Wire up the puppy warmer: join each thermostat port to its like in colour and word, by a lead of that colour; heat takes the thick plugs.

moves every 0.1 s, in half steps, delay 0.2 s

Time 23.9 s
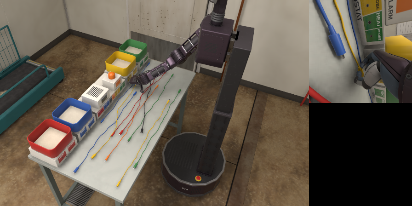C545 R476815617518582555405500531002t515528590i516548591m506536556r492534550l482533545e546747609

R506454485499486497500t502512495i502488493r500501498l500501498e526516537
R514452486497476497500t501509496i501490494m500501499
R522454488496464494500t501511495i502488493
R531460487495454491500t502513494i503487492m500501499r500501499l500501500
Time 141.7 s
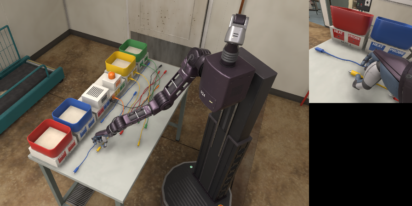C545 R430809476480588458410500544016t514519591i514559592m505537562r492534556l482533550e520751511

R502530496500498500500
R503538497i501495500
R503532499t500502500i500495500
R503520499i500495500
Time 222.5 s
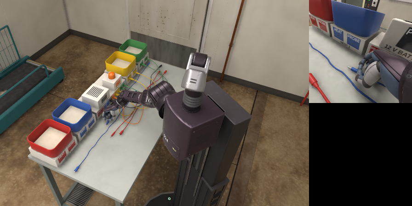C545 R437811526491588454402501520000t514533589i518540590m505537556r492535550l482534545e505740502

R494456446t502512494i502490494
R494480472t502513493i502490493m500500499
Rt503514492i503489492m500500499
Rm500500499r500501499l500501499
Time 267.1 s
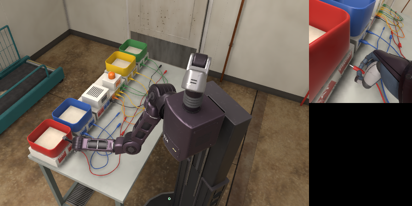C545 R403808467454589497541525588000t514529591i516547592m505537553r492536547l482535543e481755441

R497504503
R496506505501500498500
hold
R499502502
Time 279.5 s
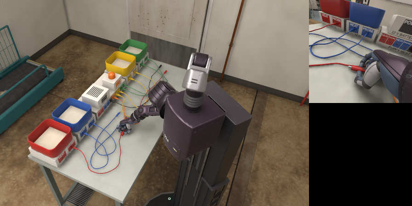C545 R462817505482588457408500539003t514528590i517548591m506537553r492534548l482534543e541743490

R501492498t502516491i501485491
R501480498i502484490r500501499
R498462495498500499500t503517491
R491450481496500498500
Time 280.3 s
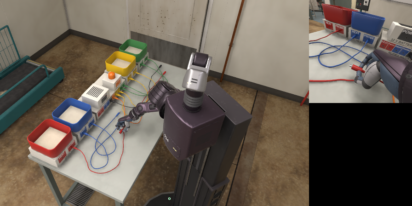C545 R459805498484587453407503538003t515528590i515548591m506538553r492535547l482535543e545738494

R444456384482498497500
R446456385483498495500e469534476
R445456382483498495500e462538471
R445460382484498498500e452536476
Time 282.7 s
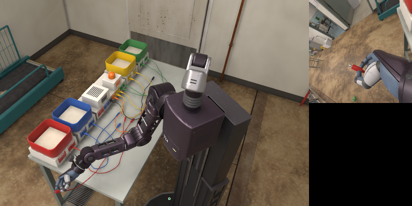C545 R402781393477522405425558532003t515528590i515548591m506538553r492535547l482535543e491759456

R495502574518554494500e541510480
R499508575521554491500e533508479
R500516574524550488500e519504484
R503522572528548485500e505502493
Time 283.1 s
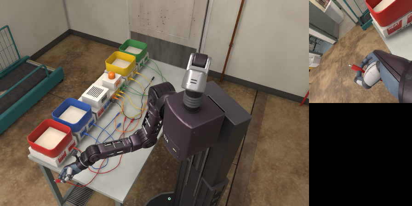C545 R400781407448531420443557559003t515528590i515548592m506538553r492535547l482535543e499761453

R504530569531544483500e489498500
R505538567533542477500e476496505
R504542564531542472500e467494495
R506542563528542468500e465494481
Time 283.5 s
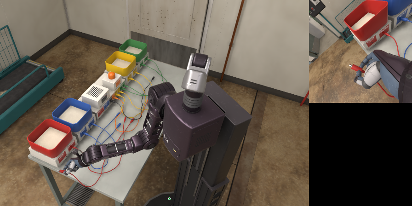C545 R400788422433551447471548583003t515528590i515548592m506538553r492535547l482535543e498761453

R506542563525542465500
R504540562522544463500e462488445
R503540562517546464500e462484409
R501542555513542464500e456476402
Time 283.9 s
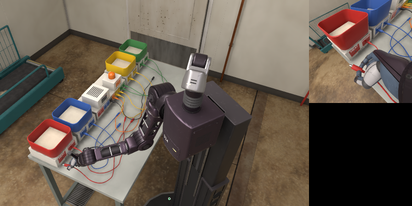C545 R401797436435573477506535594003t515528590i515548592m506538553r492535547l482535543e491759447

R497544544507536468500e442468431
R485542535504528476500e432466470
R478536528501518487500e437470496
R476528521500512494500
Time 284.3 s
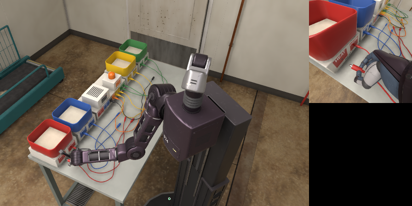C545 R400806446449586496535525590003t515528590i515548592m506538553r492535547l482535543e481754434

R482516512
R490508504
R496502500499500502500
hold
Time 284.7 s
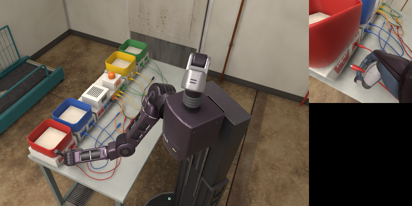C545 R396810449451587499541524588003t515528590i515548592m506538553r492535547l482535543e473750435

hold
hold
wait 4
R498496504499500497500
R495492507497498492500
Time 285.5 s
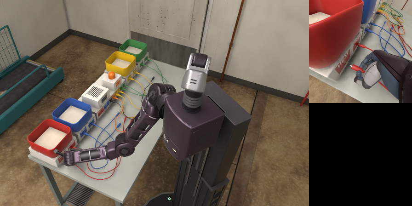C545 R395810449451587499541524588003t515528590i515548592m506538553r492535547l482535543e473750435

R491492507
R490496504
R490500502
R492498503
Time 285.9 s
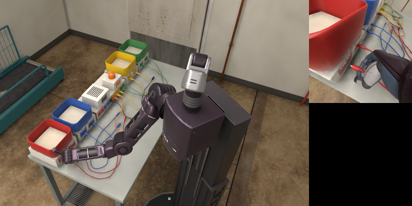C545 R394810451454589497541524588003t515528590i515548592m506538553r492535547l482535543e470748436

R494498504t501516491i504484489r500501500
R495498502
hold
R497498501
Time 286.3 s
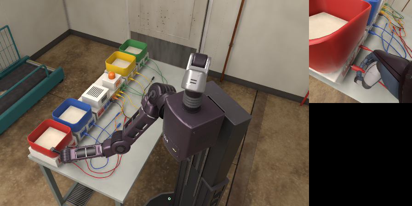C545 R392810451454589497541524588003t515528590i515548591m506538553r492536547l482535543e468747436

hold
hold
hold
hold
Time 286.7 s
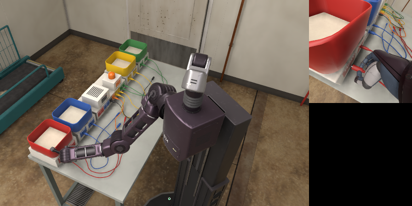C545 R392810451454589497541524588003t514528590i515548592m506538553r492536547l482535543e467747436

R491498501
R481496503t503522486i505479484
R474496505t503523485i505478483
R472494506
R474494505t505522486i506478482
hold
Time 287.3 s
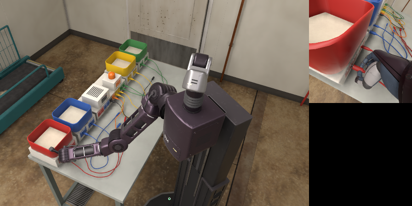C545 R390810452455589497541524588002t512529589i515549592m506538553r492536547l482535543e463743437

R490498502
R497498503
hold
hold
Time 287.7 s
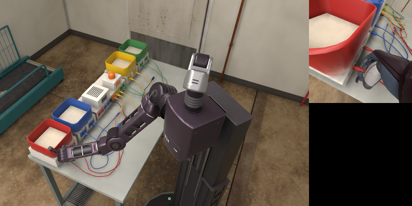C545 R389809452454589497541524588002t512529590i515549592m506538553r492536547l482535543e463743437

hold
R502498501
R505498498
R505498498t505523484
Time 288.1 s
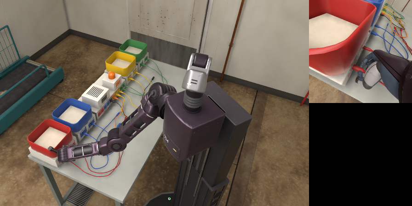C545 R390809452454589497541524588002t513529590i515548592m506538553r492536547l482535543e464744437

R505498498
hold
hold
Rt503518489i504482488
Rt501507497i501493497
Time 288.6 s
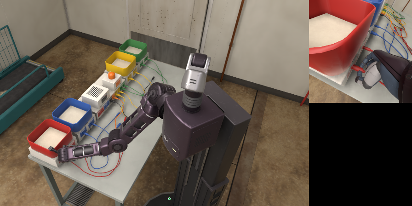C545 R390809452454589497541524588002t513529590i515548592m506538553r492536547l482535543e465745437

R505492498t500499500i500501500
R510486498t500497500i500503500
R516474498499496497500t500495500i500504499
R524462499499490493500t500491501i499509499m500499504r500500501l500500502e533520479
R532460507499482487500t500495500i499507499m500498506r500498505l500499502e535514458
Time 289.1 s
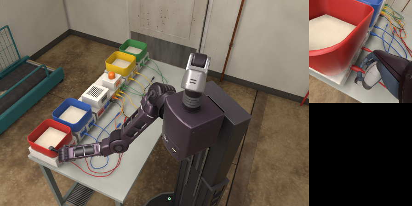C545 R391807452455589496540524588007t513526590i515551592m506538553r492536547l482535543e468747436

R541464517499474480500i499504500m500499506r500499504l500498505e531506446
R546470525501466472500t501501499m500500505l500499503e522498446
R548472531500460468500i500499500r500498503e513492453
R547476532502458464500i500499500m500500502r500498503l501500501e505488461
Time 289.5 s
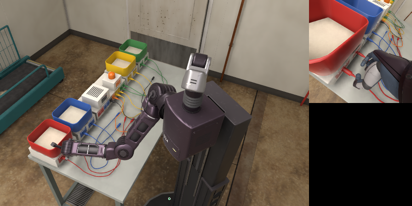C545 R399800454467594489528521594014t514521590i514558592m506537560r492535551l482533547e474749427

R549480533504458465500e502488468
R550484531506458464500m500500501r500500501l500500501e503492477
R548488531508458464500r500501501l500500501e504496484
R545490527509460467500l500500501e506500490
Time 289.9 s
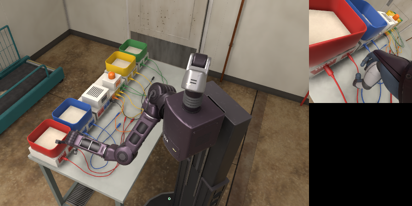C545 R409796461494599485505515599013t514522590i514557592m506537562r492533554l482533548e475747421

R539492525510466472500r500501501l500500501e510502496
R531494519508474480500l500500501e512504498
R521494513505484487500
R511498505503492493500
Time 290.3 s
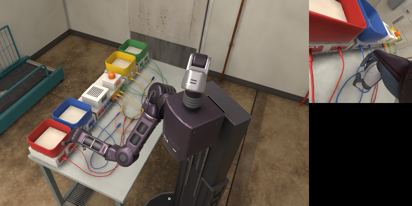C545 R417795467516598492484510598013t514522590i514557592m506537562r492534555l482533549e477747419

hold
hold
hold
B498499501
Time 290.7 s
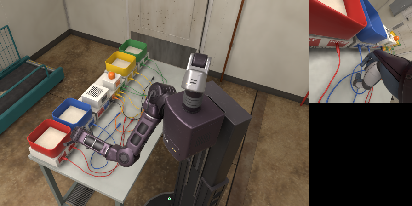C545 R419795467520598494481510598013t514522590i514557592m506537562r492534555l482533550e478747419

B493496504
B486492508
B478488513
B470484517
B463480520
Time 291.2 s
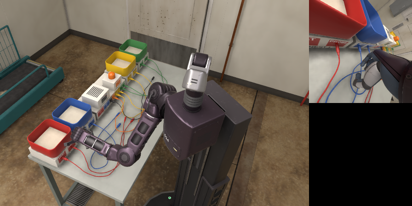C545 R420795469520598495479509597013t514522590i514557592m506537562r492534555l482533550e481747423

B457476524
B452473528
R502498501 B447470530
B443468532
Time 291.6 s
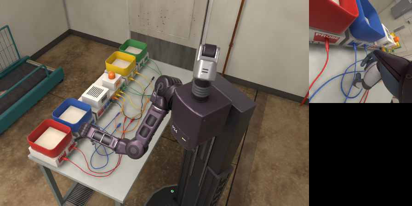C545 R427795477520598496473510596013t514522590i514557592m506537562r492534555l482533550e491747436

B441467534
B439465535
B438464536
B438464536
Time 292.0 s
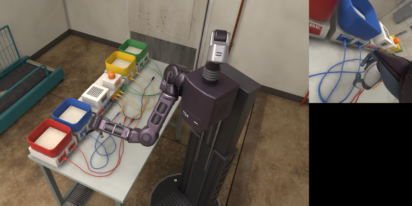C545 R437794489520598498464510593013t514522590i514557592m506537562r492534555l482533550e505747455

B439465535
B441467533
B443468532
B447471530
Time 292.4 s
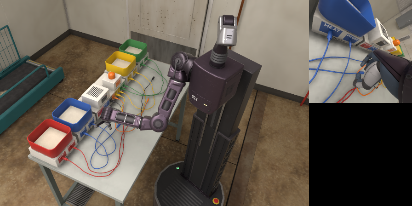C545 R445794504520598500454510589013t514522590i514557592m506537562r492534555l482533550e516747477

B452473528
B457476525
B463479521
B470484517
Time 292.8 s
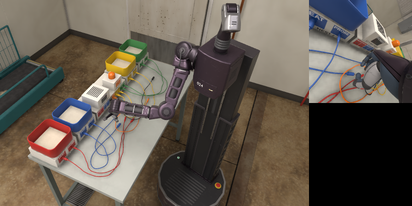C545 R452794516520598501447510584013t514522590i514557592m506537562r492534555l482533550e524747494

B478488512
B485492509
B492496504
hold
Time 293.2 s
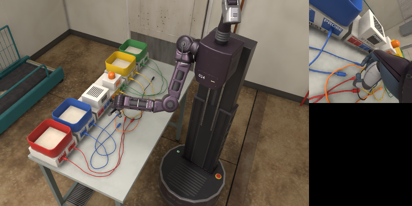C545 R454794523520598502443510582013t514522590i514557592m506537562r492534555l482533550e528747503

hold
hold
hold
hold
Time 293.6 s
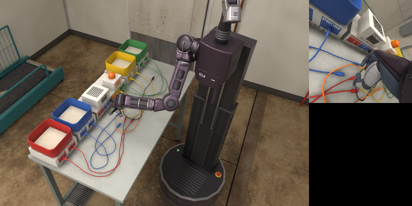C545 R455794523520598503443510581013t514522590i514557592m506537562r492534555l482533550e528747504

hold
hold
R500504504503496497500
R497510512507490494500
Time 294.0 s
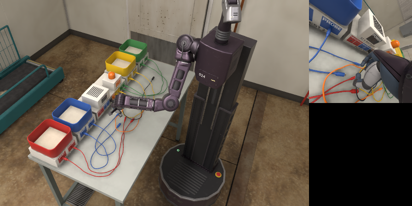C545 R454794524520598503443510581013t514522590i514557592m506537562r492534555l482533550e528747504

R494522526515480489500e488516534
R491530537521472487500e487524553
R487540547527464483500e484530569
R486544550529462482500e484526565
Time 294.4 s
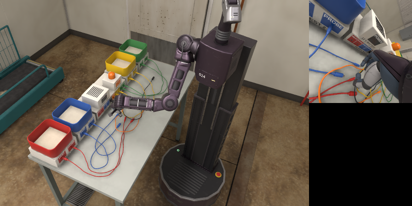C545 R453797527525596512436507577013t514522590i514557592m506537562r492534555l482533550e526750510

R488542549530464484500e487514542
R491538542527466487500e492506525
R494528530520474493500
R496518520514484497500
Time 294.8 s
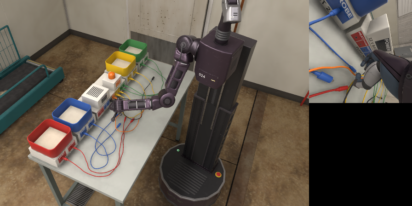C545 R451805538529588537420502560013t514522590i514557592m506537562r492534555l482533550e523753519

R498508510507492499500
hold
hold
hold
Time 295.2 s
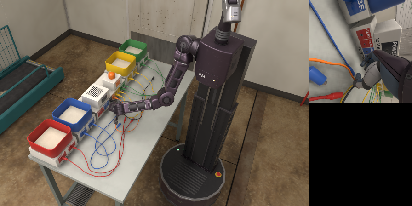C545 R450809542528584547414500551013t514522590i514557592m506537562r492534555l482533550e523754521

hold
R500500496t500504501i500495500
R498506490
R496516490t500504500i500495500
R496526490500498500500i500495500
R499530493t500502500i501495500
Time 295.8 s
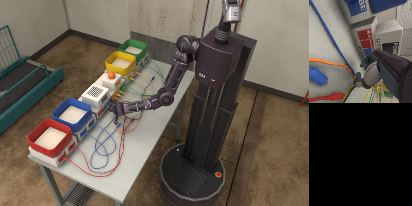C545 R449810541528584547414500551008t514525591i515553592m506537562r492534555l482533550e521753521

R500530496t500502500i501495500
R501520498t500502500i501495500
R502508501t500503500i500495500
Rt500504500i500495500
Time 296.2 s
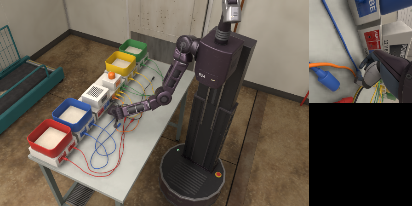C545 R448816540527584547413500550001t514528591i516546592m506537562r492534555l482533550e518752522

R503504499t500502500i500499500
Rt501503498i501497498
Rt501506497i501494497m500500498r500500498l501500499
Rt501508496i501492496m500500497l501500498
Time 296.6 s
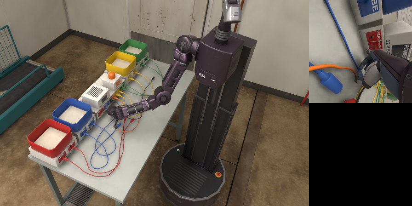C545 R448816540527584547413500550000t514529591i516545592m506537562r492534555l482533550e518752522

Rr500500497
R503502497m500500497l500500498
R503500497r500500498l500500498
Rm500500497r500500498
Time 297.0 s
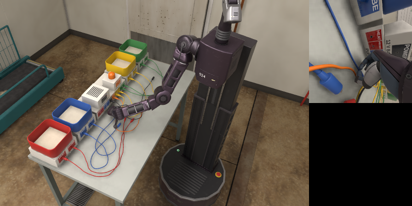C545 R448816540527584547413500550000t514529591i516544592m506537559r492534553l482533548e518752522

Rr500500498l500501498
hold
Rm500500498r500500498l500501498
hold
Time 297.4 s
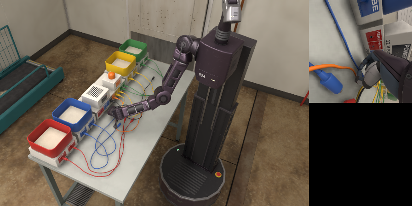C545 R448816540527584547413500550000t514529591i516544592m506537556r492534551l482534545e518752522

Rt502507496i501494496
Rt501501498i500502498m500500503r500500502l501499502
Rt501495500i499510500m499500506r500500503l500499503
Rt500492501i498513500l500500504
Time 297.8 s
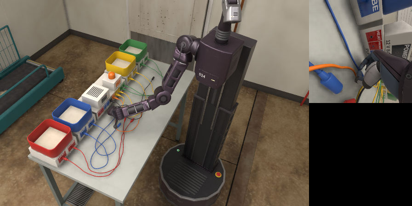C545 R448816539527584547413500550000t514529590i516546591m506537556r492534550l482534545e518752522

Rt500491501r500500502l500499504
Rt500494500i499507500m500500502r500500502
Rt501496500i500502500l500500501
Rm500500502r500500502l500500501
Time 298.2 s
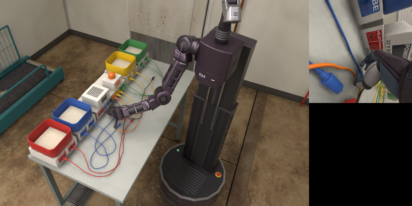C545 R448816539527584547413500550014t514521591i514558591m505537561r492534553l482533549e518752522

Ri500499500
hold
R503492499t501500500r500500501
R501482498
R503472503t500501500
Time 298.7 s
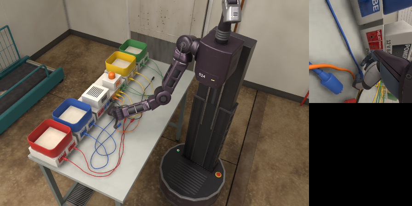C545 R448816539527584547413500550016t514519591i514558591m505537563r492533555l482533550e518753522

R507466509t500502500
R510470513
R509478510
R506488507
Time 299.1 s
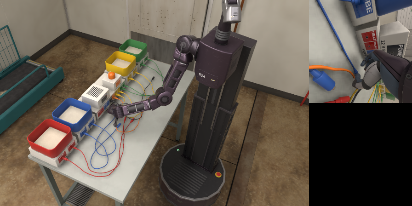C545 R449811540527584547413500550015t515520591i514558591m505537563r492533555l482533550e522754521

hold
hold
hold
R491504505i500499500
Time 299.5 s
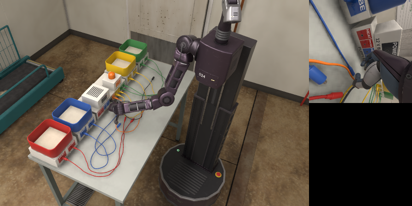C545 R450809542527584547413500550014t515521591i514558591m505537563r492533555l482533550e523754521

R481510509t500503499i501496499m500500499r500500499l500500499
R481518509t499500500i500499500m501500500r499500500l501500500
R490522504t500503499i501497499m500500499r500500499l500500499
R508518497499500502500t500499500i500500501m500500501r500500501l500500501
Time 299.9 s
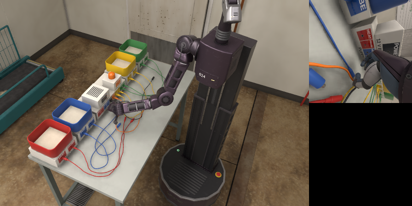C545 R447810543527584547413500550012t515523590i515556591m505537562r492533555l482533550e519753523

R522510489t500502499i500497499m500500499r500501500l500500499
R524510490t500500501i499500500m500500501r500500501l500500501
R514512493t500503500i500497499m500500499r500500499l500500499
R506514496t500500501i500500501m500500501r500500501l500500501
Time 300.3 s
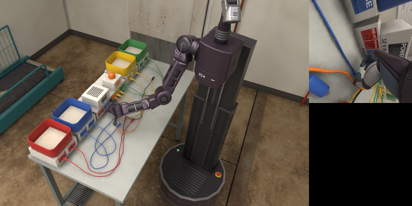C545 R449814542527584547413500550010t514524590i515554591m505537562r492534555l482533550e521754523

R503512499t500503499i500497499m500500499r500500499l500500499
Rt500500501i500501501m500500501r500500501l500500501
hold
hold
